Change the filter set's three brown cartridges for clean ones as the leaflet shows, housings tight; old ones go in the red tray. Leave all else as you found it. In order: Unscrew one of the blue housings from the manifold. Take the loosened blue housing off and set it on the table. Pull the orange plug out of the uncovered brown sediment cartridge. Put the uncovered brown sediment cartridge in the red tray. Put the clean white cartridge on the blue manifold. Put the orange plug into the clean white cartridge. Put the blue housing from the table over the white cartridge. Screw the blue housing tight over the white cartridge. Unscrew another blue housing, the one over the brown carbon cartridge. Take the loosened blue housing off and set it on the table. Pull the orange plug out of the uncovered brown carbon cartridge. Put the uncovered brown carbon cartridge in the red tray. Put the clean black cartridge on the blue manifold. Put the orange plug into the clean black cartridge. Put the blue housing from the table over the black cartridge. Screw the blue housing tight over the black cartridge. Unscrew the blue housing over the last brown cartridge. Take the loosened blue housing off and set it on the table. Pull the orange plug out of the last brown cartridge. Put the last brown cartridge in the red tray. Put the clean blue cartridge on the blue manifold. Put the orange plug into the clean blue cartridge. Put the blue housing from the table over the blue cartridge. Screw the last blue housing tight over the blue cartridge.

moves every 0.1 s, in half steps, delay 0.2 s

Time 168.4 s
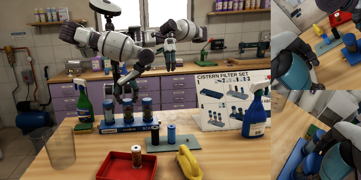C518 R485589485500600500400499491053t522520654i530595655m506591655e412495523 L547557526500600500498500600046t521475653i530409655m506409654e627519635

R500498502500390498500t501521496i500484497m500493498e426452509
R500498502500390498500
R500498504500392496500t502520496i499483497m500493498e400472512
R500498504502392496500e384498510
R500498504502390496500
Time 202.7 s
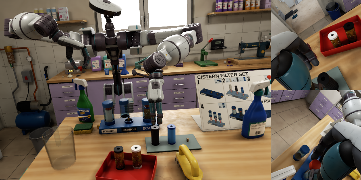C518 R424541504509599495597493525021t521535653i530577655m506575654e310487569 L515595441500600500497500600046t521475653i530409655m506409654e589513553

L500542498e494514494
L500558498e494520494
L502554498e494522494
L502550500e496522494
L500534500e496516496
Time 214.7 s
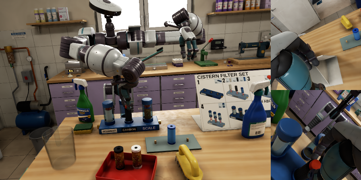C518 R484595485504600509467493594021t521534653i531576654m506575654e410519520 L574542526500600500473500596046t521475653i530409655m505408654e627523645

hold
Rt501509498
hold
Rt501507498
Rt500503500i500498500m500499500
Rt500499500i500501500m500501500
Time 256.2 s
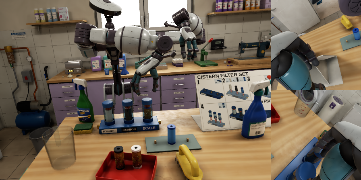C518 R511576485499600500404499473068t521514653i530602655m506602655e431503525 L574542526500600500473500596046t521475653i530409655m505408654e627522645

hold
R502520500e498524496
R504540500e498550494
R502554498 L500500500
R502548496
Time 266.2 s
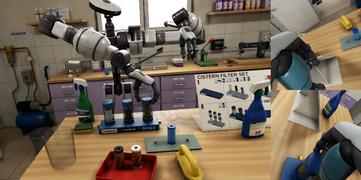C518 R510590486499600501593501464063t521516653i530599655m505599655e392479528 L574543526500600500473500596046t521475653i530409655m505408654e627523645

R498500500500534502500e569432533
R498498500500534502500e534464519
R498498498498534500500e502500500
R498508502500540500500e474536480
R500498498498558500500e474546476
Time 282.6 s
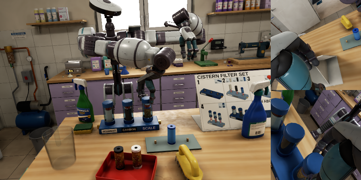C518 R511588486500600500441500581049t522522653i530593655m506590655e441519527 L574542526500600500473500596046t521475653i530409655m505408654e627523645

R500498498500504500500t503517497i499488498m500495498
Rt501507499i499496499m500498499
R500498498500506500500t500499500i500500499m501500500
R500498498500508500500i501500500m501500500
R500498498500518500500t501499500i501500500m500501500
R500498498500534500500t501499500i500501500e484520494
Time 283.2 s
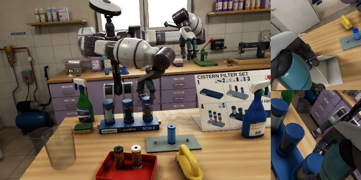C518 R511588485500600500442500582051t521522653i530595654m506592655e441519527 L574542526500600500473500596046t521475653i530409655m505408654e627523645

R498500500500566500500t501497500i499502500m500502500
R498502500500594500500t500495500i499505500m500507499
R496500500500608500500e396518474
R496498502500612498500t499498500i500502500
R498498504502612496500i500499500m500501500e358508478
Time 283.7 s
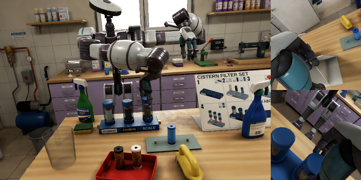C518 R510588485499600499484501599058t522518653i530598654m506596655e432524524 L574543526500600500473500596046t521475653i530409655m505408654e627523645

R498500504502612494500i500499500m500499500
R498498502500610496500e358490494
R500498504500606496500
R500496504500596494500e394462506
R500498504500586492500
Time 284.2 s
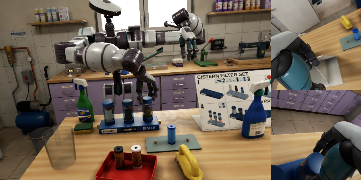C518 R510589485497600499581503559063t521516653i530599654m506599654e393522520 L574542526500600500473500596046t521475653i530409655m505408654e627523645

R502498504500578494500e442432509
R502500504500566496500
R502498502500556496500e486416512
R502498502500552496500
R502496502498552498500
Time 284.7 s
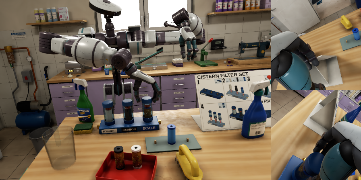C518 R510588486498600500600502497063t521516653i530599654m506599654e382508522 L574542526500600500473500596046t521475653i530409655m505408654e627523645

R500502504500550498500
R500500502500550498500e526432514
R502500502498548500500e514478504
R502500502498548502500e498514496
R502500500498552502500e494546488
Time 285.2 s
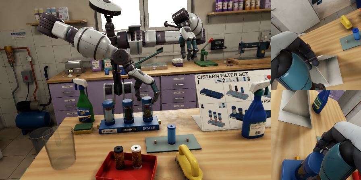C518 R510588486500600501586501448063t521516653i530599654m506599654e387486526 L574543526500600500473500596046t521475653i530409655m505408654e627523645

R502498498498568500500e502576482
R502500500498584500500
R504498500498596500500
R506498502498604502500
R506502502498610504500e612506498
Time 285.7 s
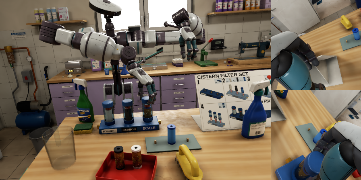C518 R510588486500600501548501412063t521516653i530600654m506599654e388498523 L573542526501600500473500596046t521475653i530409655m505408654e627523645

R506500500498610506500
R506500500498608506500e606560500
R502504500500608504500e592608498
R500504500500608504500
R500502500500608504500e594560514
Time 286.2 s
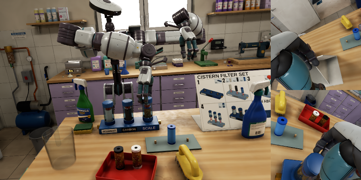C518 R511588486502600500454501411063t521516653i530599654m506599654e412504522 L574542526500600500473500596046t521475653i530409655m505408654e627522645

R502500502500602504500e590512518
R502500502502588504500e578480519
R502498502502560504500e554470517
R500498502502528502500
hold
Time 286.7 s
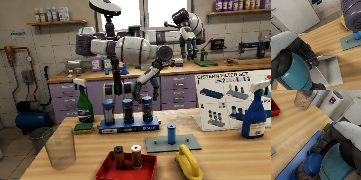C518 R511588485501600499401501484063t521516653i530599654m506599654e432516524 L574542526501600500473500596046t521475653i530409655m505408654e627523645

hold
hold
Rt500504500i500496500m500497500
R502502500500498500500t500505500i500495500m500496500
R500500500500494500500t500505500i500495500m500496500
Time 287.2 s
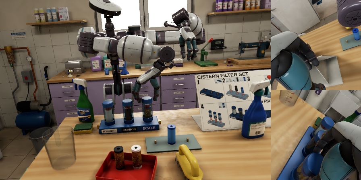C518 R511588485500600500400500496063t521516653i530599654m506599654e436514525 L573542526501600500473500596046t521475653i530409655m505408654e627522645

R498500500500488500500t500504500i499500500m500496500
R500500500500474500500t500504500i500501500m500496500
R500500502500454500500t500499500m500496500e470506491
R500500502500426500500t500504499i500497500m501500500e442520483
R500502502500404500500t500512498i500491499m500498499e422512479
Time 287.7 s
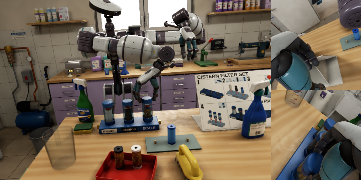C518 R511588485500600500402500482053t522522653i530597655m506594654e432513524 L574542526500600500473500596046t521475653i530409655m505408654e627522645

R498502502500394498500t501519497i500486498m500495499e406514480
R500500502500392498500t501519497i500485498m500494499e396510484
R498500502502392498500t502520497i500484498m500493499
R498500502502392498500t502520496m501493498e384500494
R498500502502392496500
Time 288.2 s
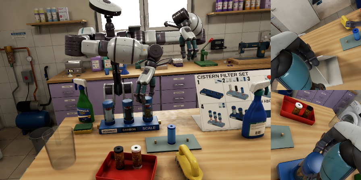C518 R511588486499600500444499417049t521524653i530596654m505593654e414516521 L574542526500600500473501596046t521475653i530409655m505408654e627523645

R498500504502392496500e386500504
R498500504504396496500
R500500504504402496500e416502509
R500500504504414496500
R500498504504424496500
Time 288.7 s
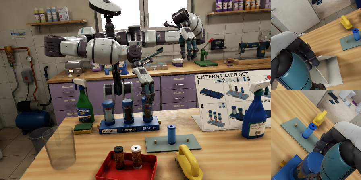C518 R510588486498600499538500408049t522525653i530596655m506593654e387515521 L573542526500600500473500596046t521475653i530409655m505408654e627523645

R500498504504430498500e470506505
R500498504504434498500
R500498504506436498500
R500498504506436498500
R500498504504436500500e516536498
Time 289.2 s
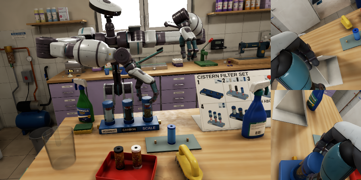C518 R510588486499600498589500455049t521525653i530596655m506593654e376517523 L574543526500600500473500596046t521475653i530409655m505408654e627523645

R500496504504434500500e530530495
R502496504504434502500
R502496504504432502500
R500496504502422502500t505520496e572532495
R500496502502412502500
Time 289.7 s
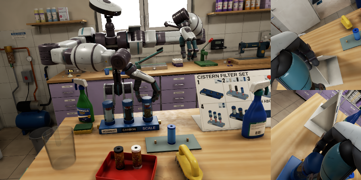C518 R510588485500600499599500512049t520525653i530595655m506593654e380526522 L574543526500600500473500596046t521475653i530409655m505408654e627523645

R500496502502404502500e614508494
R500494502502396502500
R502494502502392504500e644482506
R504496500502392504500
R506496498500392504500e640470522
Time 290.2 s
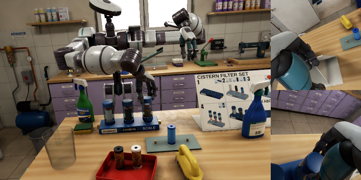C518 R510588485502600499558500581049t523524653i530595655m506592654e404533521 L574543526501600500473500596046t521475653i530409655m505408654e627523645

R506498500498392506500
R506494502498400506500e604442526
R502496504500412506500e578424523
R500494500498440504500e548438515
hold
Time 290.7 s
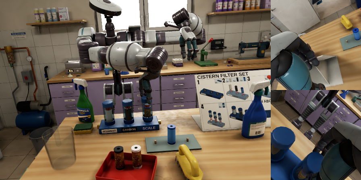C518 R511588485502600501466500594049t523524653i530595655m506592654e435525525 L574543526500600500473500596046t521475653i530409655m505408654e627523645

hold
R498498498500500502500
hold
hold
R502484502t501520496m500494499e502484502
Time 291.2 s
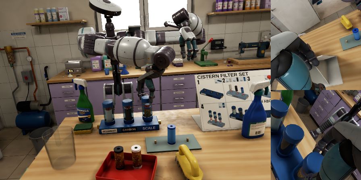C518 R510587485500600500442500581049t523524653i530595655m506592654e441517527 L573542526500600500473500596046t521475653i530409655m505408654e627523645

R500464500e500466502
R500436500e502440506
R498414500e506422510
R500388502e508400518
R498378508500502500500e512384526
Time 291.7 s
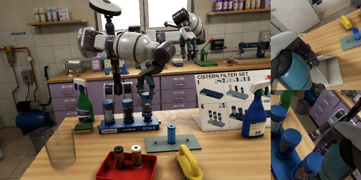C518 R511580485500600500442500581049t523524653i530595655m506592654e442511527 L574543526500600500473500596046t521475653i530409655m505408654e627523645

R493388534500506500500
R483410572500514500500e424440489
R474458600502518500500e387500466
R468504611502520500500e385558454
R474558592504516500500e409588460
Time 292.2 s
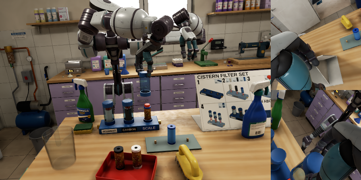C518 R510552493499600499446501584049t523524653i530595655m506592654e436486530 L574543526500600500473500596046t521475653i530409655m505408654e627523645

R485598558504512498500e446582473
R496620528e474600480
R500626512e494608484
R500618502e500590492
R498598498e504560498
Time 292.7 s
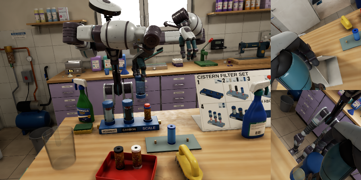C518 R504568512500600499457501590049t523524653i530595655m506592654e416504522 L573542526500600500473501596046t521475653i530409655m505408654e627522645

R498582500e502562500
R498570504e500572500
R500554502
R500538500t500520496
R500522500
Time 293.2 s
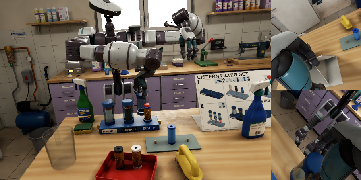C518 R504595513500600500457500590049t523524653i530595655m506592654e417527521 L574542526500600500473500596046t521475653i530409655m505408654e627523645

hold
R500500500
hold
Rt501519496i499485497
Rt500509499i499493499m500497500
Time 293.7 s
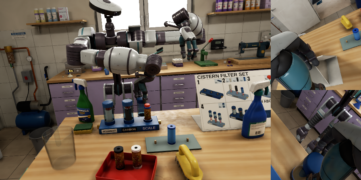C518 R504599513500600500457500590049t522524653i530595655m506592654e417528521 L574542526500600500473500596046t521475653i530409655m505408654e627522645

R500500500500502500500t501500500i500500501m500500501
Rt500499500i500501500m500501500
hold
Ri500501500m500501500
Rt500499500i500502500m500502500
R500486500t500494500i500505500m500506500
R500466500t500492500i500505500m500506500
R504444488504498500500t500495500i500503500e504470500
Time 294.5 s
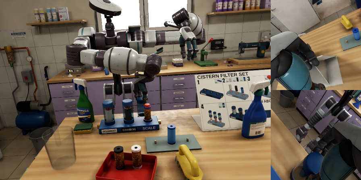C518 R504598513500600500457500590057t522520653i530599655m506596655e416528521 L574543526500600500473500596046t521475653i530409655m505408654e627523645

R509430468508498498500i500499500e518466502
R517438440512500496500e538476505
R523464414514502496500e562492511
R524486408e578492517
R523496418502500500500e584472521
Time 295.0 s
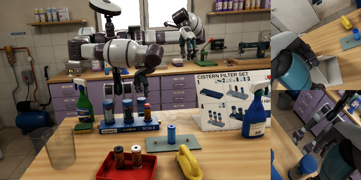C518 R507584502503600508457494590065t522515653i530601655m506600655e424522522 L573542526501600500473500596046t521475653i530409655m505408654e627522645

R519496434e580456523
R515498450e574460525
R509496468e550472519
R504496484e522482510
hold
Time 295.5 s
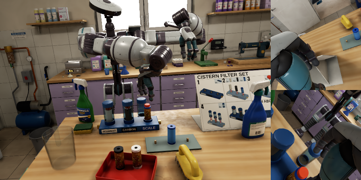C518 R511583486503599510457492590065t522515653i530600655m506600655e441517527 L574542526501600500473500596046t521475653i530409655m505408654e627523645

hold
R500502498t500501500m500499500
R498518500t500504500i499496500m500496500
R498536502t500508500i499493500m500492500e492534496
R496548500t500510500i500490500m500495500e492548496
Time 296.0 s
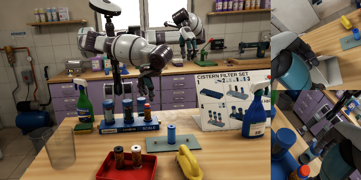C518 R511584485503600509457493590062t522516653i530600655m506599655e444515528 L574542526500600500473500596046t521475653i530409655m505408654e627523645

R496550498t500504500i500494500m500495500e496546498
R498540498t500503500i500495500m500495500e498534502
R500530500t499503500e500526502
R502514502t500502499i500496499m500499499e500514502
Rt500509498i500493498m500497499e500506500
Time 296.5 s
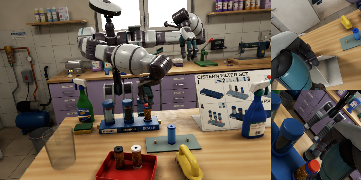C518 R510595485503600509457493590045t522524653i530590655m506590655e443524528 L574542526500600500473500596046t521475653i530409655m505408654e627523645

R500500500t500501500i500501500m500499500
Rm500500501
Ri500504501
hold
Rt500503500i500496500m500496500
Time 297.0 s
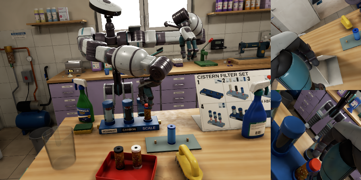C518 R510596485503600509457493590041t521528653i530589655m506589655e443526528 L574542526500600500473500596046t521475653i530409655m505408654e627523645

Rt500505500i500494500m500494500
Ri500494500m500494500
Rt500504500i500494500m500494500
Rt500503500i500494500m500494500
Rt500504500i500497500m500494500
Rt500499500i500499499m500494499
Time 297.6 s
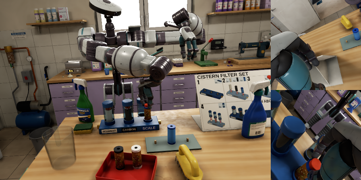C518 R510596485503600509457493590027t522533653i530581655m506580655e443526528 L574542526500600500473500596046t521475653i530409655m505408654e627523645

Ri500500499m500494499
Rm500497500
Rt500507499i500496500m500500499
Rt500511498i500494499m500499499
hold
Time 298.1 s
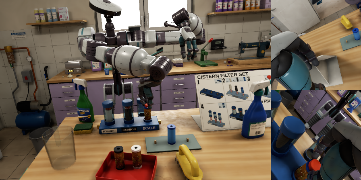C518 R510596485503600509457493590026t522531653i530580654m506575655e443526528 L574542526500600500473500596046t521475653i530409655m505408654e627523645

R500500500t501506499
R500496500
R500494500
R500490500t501506499m500497499
R500492500t501507499i500495499
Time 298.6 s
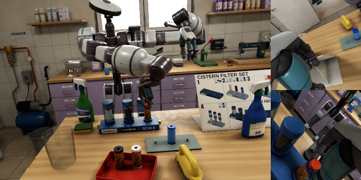C518 R511595485503600509457493590022t521535653i530578654m506575654e443526528 L574542526500600500473500596046t521475653i530409655m505408654e627523645

Rt501508498
Ri500494498
R500500500
hold
R498488500e498484500
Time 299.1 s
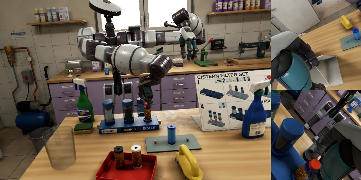C518 R510594485503600509457493590021t521535653i530578654m505575654e443525528 L574542526500600500473500596046t521475653i530409655m505408654e627523645

R498470500e494468500
R486448504500510498500e462468485 L490508494
R466438511502524498500e415476471 L470524481
R438436511500538500500 L447536465
R418442515502550500500t501510498i499493498m501497499 L431546453
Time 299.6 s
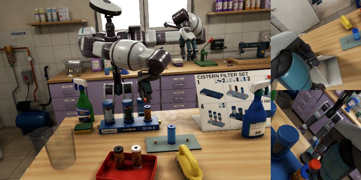C518 R508585486504600508464493593021t521535653i530578654m505574654e434519525 L572545525500600500473500596046t521475653i530409655m505408654e627521643

R406450520502558498500t501511498i499492498e324478477 L425552449
R402458526502562498500t501512498e314480491 L419558447
R402460528504566498500e312480505 L415562445
R398464530504568498500i500491498e312486519 L411566442
R396464530504570498500t501511497m500496499e313484537 L409566438
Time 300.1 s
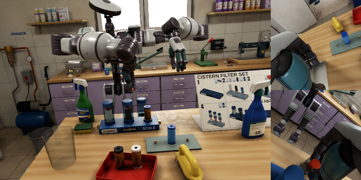C518 R487573491507600504509495599020t521536653i530578654m506574654e399513520 L554557513501600500473500596046t521475653i530409655m505408654e626515627

R393460530504570496500e315478553 L405568436
R391462530504572496500e319476569 L403570438500500500500
R396468530504568498500e337480577 L409568442
R408466528502562498500e359478580 L419556445
R420472523502554498500e381484578 L433552455
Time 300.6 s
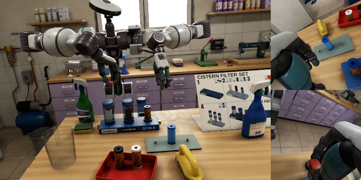C518 R461564499509600500566494574020t521535653i530578655m506574655e351507531 L529576497501600501473499596046t521475653i530409655m505408654e617508594

R432476521502546498500e407484570 L443546461
R448478515502536500500 L455534467
R460486513502528500500 L466528477
R476492506500516498500 L480518486
R490498502500506498500
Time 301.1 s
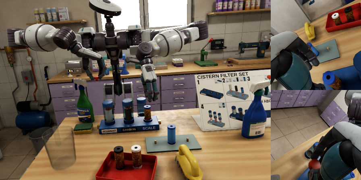C518 R442557504509600497591493540020t521535653i530578655m506574655e323501551 L513587486501600500473500596046t521475653i530409655m505408654e604509572

Rt501510498i499493498m500498499
Rt501508498i499494498
hold
hold
L498520502
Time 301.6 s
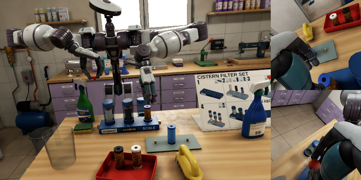C518 R440556505510599496593492536020t521535653i530578655m506574654e319502555 L511589485500600500473500596046t521475653i530409655m505408654e602510569

L498542504e496512494
R500500500 L498556504e494518490
L500552500e496520492
L500548500e498522494
L500532498e498514496
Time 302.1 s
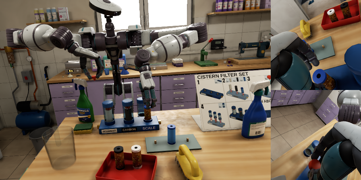C518 R440556505510599496593492536021t521535653i529578654m506574654e319501555 L510597486500600500473500596046t521475653i530409655m505408654e601512568

L500518500
hold
hold
hold
Lt500499500i500503500m500502500
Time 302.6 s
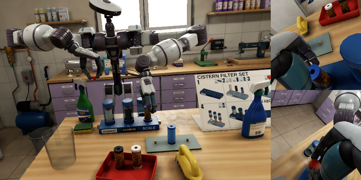C518 R440556505510599496593492536021t521535653i529578654m506574654e319502555 L511603486500600500473500596046t521475653i530409655m505408654e601516566

Lt500496500i500506500m500505500
Li500506500
Lt500496500i500507500m500505500
Lt500497500i500507500m500505500
Lt500497500i500507499m500505500
Lt500501500i500501499m500505500
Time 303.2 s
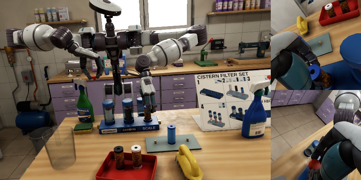C518 R440556505510599496593492536021t521535653i529578654m506574654e319502555 L511603486500600500473500596035t522471653i530417655m505415655e601516567

Lm500505500
Lm500505500
Lm500505500
Li500499500m500505500
Lt500494499i500502499m500501499
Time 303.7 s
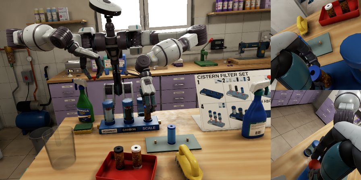C518 R440556505510599496593492536021t521535653i529578654m506574654e319502555 L511603486500600500473500596032t521472653i530418654m505422655e601516567

Lt500489498i500505499m501501498
hold
L500496500t500490498i500506499m500503499
L500478500t501490498i500507498m500504499
L500456500t501489498i500508498
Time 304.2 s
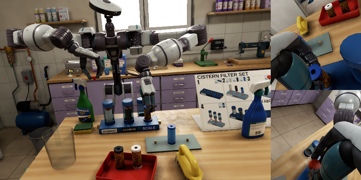C518 R440556505510599496593492536021t521535653i529578654m506574654e319502555 L511603486500600500473500596028t521469653i530418654m506423654e601516567

L500430494t501488498i500509498m500505499e504468508
L498412482500502500500e500458504
L495410448500506500500t501487498i499509498e488458490
L493424414500512500500t502485497i499510497m501504498e476466474
L490450386500516500500t502483496i499512497m501505498e463478459
